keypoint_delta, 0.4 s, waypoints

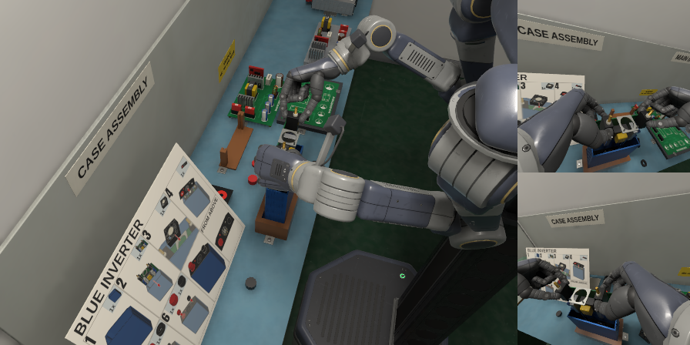R 89 659 674, -26 71 -66, -94 -4 33, 11, tips 15 29 124, 16 64 125, 7 45 63, -10 43 56, -22 42 51. L 57 662 569, 16 66 73, 97 3 -23, 11, tips 14 -28 124, 15 -64 126, 7 -45 63, -11 -42 56, -22 -42 51. Base. Camera 950, 2 79 62, 100 -2 0

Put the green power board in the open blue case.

R501510505490494500510495493t504518495i502483495m500500500r500499500l500500500 L502502505488504498509505493t502482495i503519494m500500500r500500500l500500500 B500500500
